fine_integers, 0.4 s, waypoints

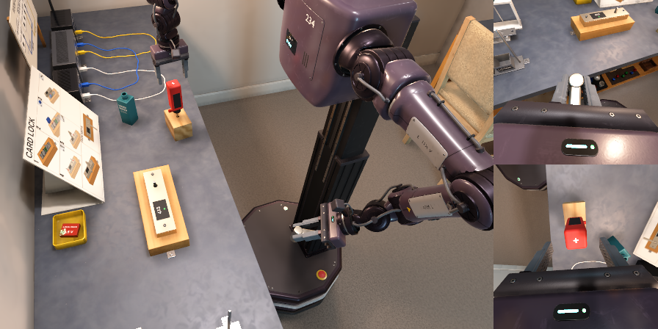R 381 -357 252, 0 0 -100, 99 10 0, 80. L 218 290 180, 73 -38 -57, -46 -89 0, 23. Base. Camera 581 702 1066, -28 -58 -77, -93 37 5
38088,-35657,25173,-21009,-23319,-41,7986,21812,28992,17955,25297,-6168,13183,2293,0,0,0

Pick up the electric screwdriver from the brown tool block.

38028,-35606,22281,-21080,-23391,27,6586,21746,28991,17985,25302,-6170,13175,18,12,8,-3
